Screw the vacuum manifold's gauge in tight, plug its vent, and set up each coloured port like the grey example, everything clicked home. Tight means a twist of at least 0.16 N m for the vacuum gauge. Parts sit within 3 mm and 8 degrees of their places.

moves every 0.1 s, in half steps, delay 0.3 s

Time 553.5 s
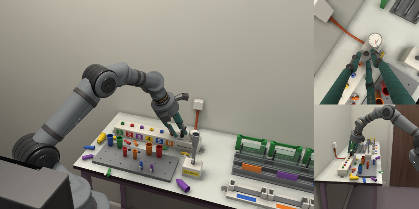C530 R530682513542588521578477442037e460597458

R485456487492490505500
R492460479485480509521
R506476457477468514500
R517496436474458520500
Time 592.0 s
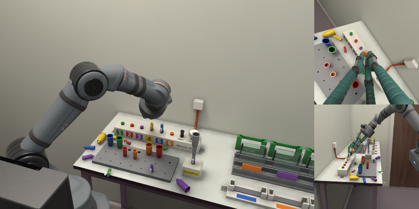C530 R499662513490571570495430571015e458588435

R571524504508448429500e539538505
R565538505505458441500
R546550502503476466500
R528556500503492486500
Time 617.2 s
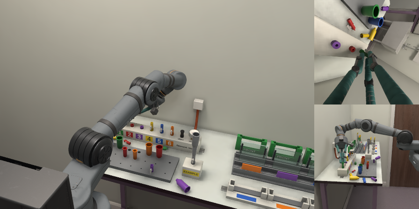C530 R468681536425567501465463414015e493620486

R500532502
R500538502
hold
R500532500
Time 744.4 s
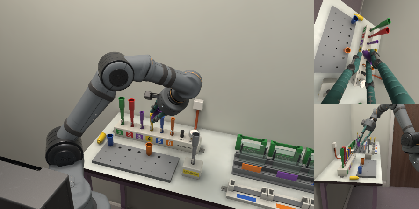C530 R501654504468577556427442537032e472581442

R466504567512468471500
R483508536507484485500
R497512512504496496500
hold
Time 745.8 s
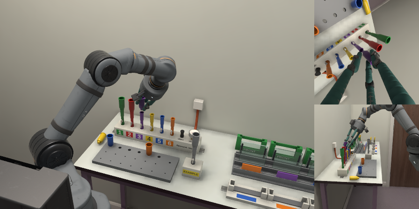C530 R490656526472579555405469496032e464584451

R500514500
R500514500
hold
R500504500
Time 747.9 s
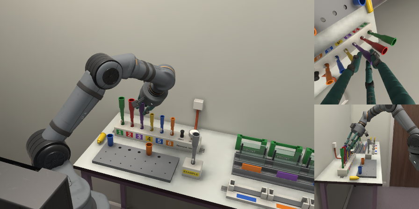C530 R490662526472577558405469495032e465586451

R500500502
R500498500
hold
R500498500
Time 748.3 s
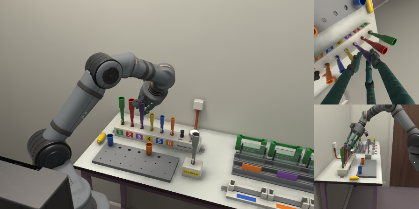C530 R490662526473579555405470496032e465586452

hold
hold
R500500500
R500502500500500500514
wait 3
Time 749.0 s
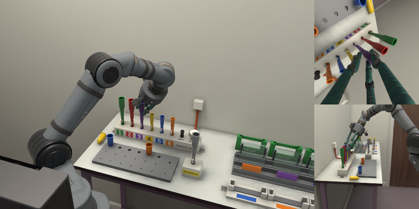C530 R490662526473579555405470496032e465585452

hold
hold
hold
hold
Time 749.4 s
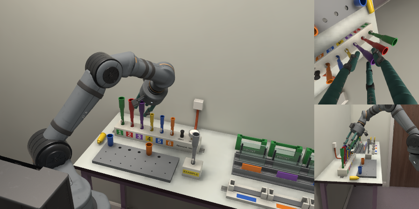C530 R490662526473579555405470496046e465586452

R502494496
R503486492
R508474481
R512464473500500500497
R508458475498498498500
R496460480494496497500
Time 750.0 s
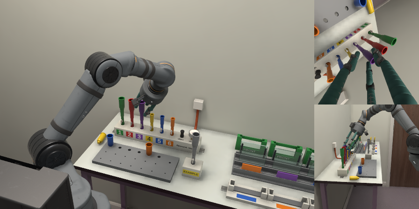C530 R490660525473579555405470496046e464584450

R461472493491494493500
R426484504487492487500
R392492509481488484500
R376498510476486482500
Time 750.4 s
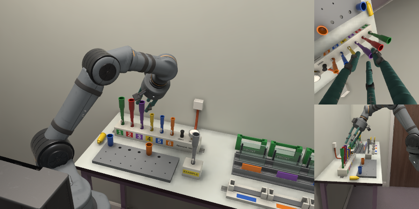C530 R491652520474581552404473495043e460580448

R381510512474486480500
R387522512474484480500
R403540510474484482500
R422560509477484484500
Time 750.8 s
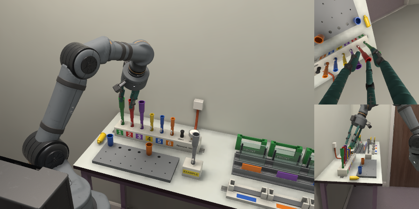C530 R468650522481590538402484490043e443576449

R442588507477484484500e466538551
R458606506475484486500e475552560
R474614504477486488500
R490610503481488490500
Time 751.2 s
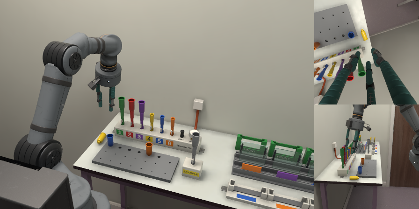C530 R448661524491598519402495480043e433580457

R498584500487492493500
R498552500494496497500
R500522500498498498500
hold
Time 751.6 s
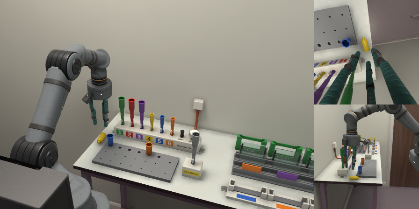C530 R443684525499600502404499471043e431592470

hold
hold
R498506500
R498514502
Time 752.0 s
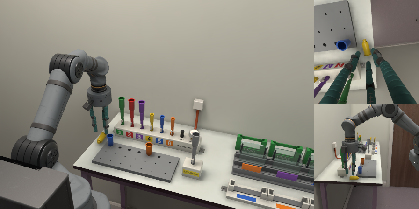C530 R443689525500600500405500470043e431593471

R498526502
R498534502
R498536502
R500534500
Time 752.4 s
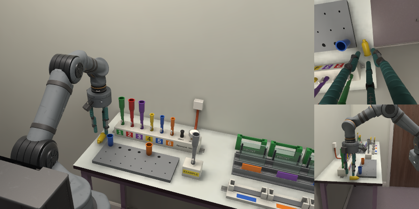C530 R443691525500600500405500470043e431595472

R500524500
R500514500
R500506500
hold
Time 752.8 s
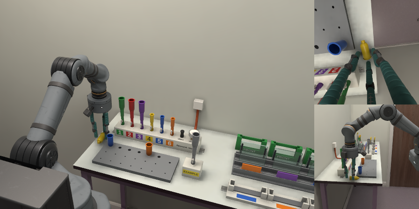C530 R443698525500600500405500470043e431598474

hold
R500500500500500500475
hold
hold
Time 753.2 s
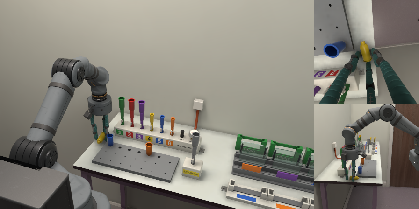C530 R443700525500600500405500470043e431598474

hold
hold
hold
hold
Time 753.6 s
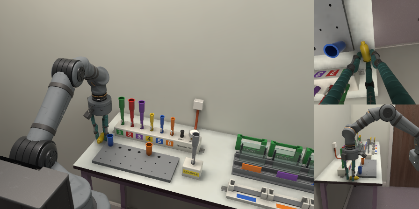C530 R443700525500600500405500470032e431598474

hold
R500498500
R500494502
R500484502
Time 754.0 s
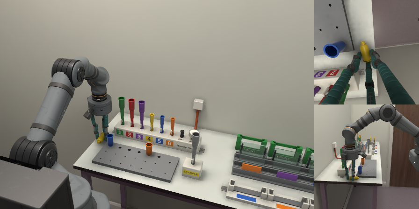C530 R443700525500600500405500470031e431598474

R500470500
R502452498
R504436496500504500500
R511426489500522500500
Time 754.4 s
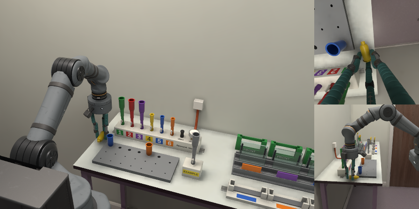C530 R443696525500600500405500470031e431596473

R520420480498544500500e503470470
R535432465498562500500
R548448454498572500500
R561470441498584500500
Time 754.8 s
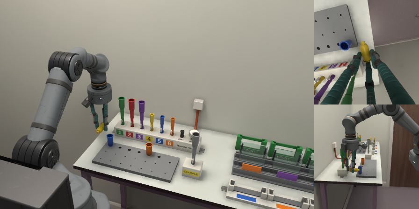C530 R445681523500600501401500486031e431589468

R571488432498592500500
R571508432498590500500
R567526438498586500500
R554548449498574500500
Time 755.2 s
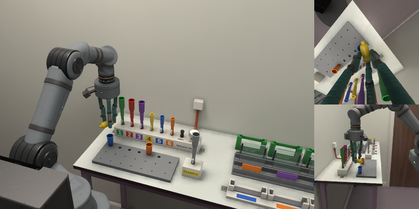C530 R458673511500600501411500545031e435584458

R541564460498562498500e519522490
R526574476500538498500e516532501
R513572487500518498500e513532509
R506556496
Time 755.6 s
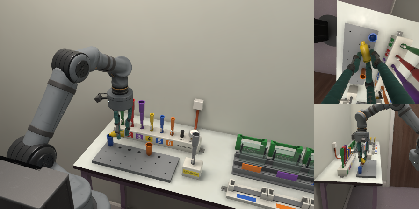C530 R470682500499600500449500586031e441585454

R502538498
R500522500
R500512500
hold
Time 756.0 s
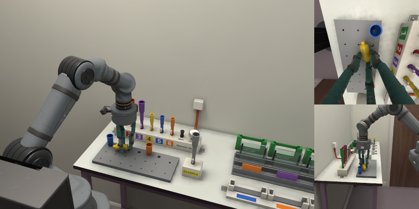C530 R472695498500600499456501590031e444591456

R500504500
hold
hold
R500500500
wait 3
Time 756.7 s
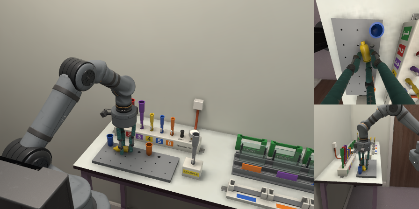C530 R472696498500600500456500590031e444591456

R500500500500500500510
R500500500500500500509
hold
hold
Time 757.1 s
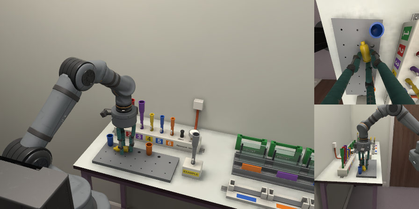C530 R472696498500600500456500590033e444591456

hold
hold
hold
hold
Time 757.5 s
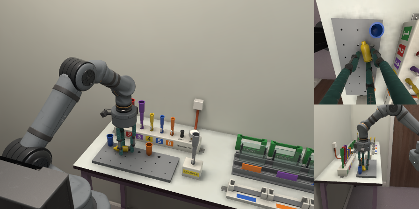C530 R472696498500600500456500590041e444591456

R500496500
R500488500
R500472500501506506500
R500462500501518514505
R504468500497544532500
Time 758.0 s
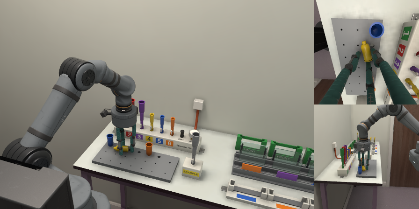C530 R472696498500600500456500590041e444591456

R506476501492568549500
R508484503485576559496
R506486501477576562500
R506486501471572561500
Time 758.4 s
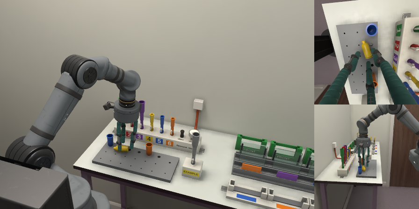C530 R472689498484599500478496597046e453590457

R506486501467564557500
R506490501472546545500
R506496501480528530500
R500498500491514515500
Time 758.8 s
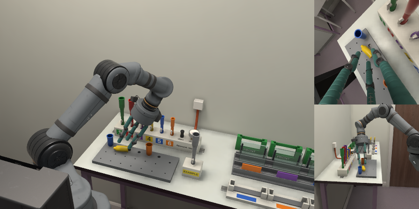C530 R474685498445583503530517594042e477599462

hold
R500500498500500500500
hold
R498502500
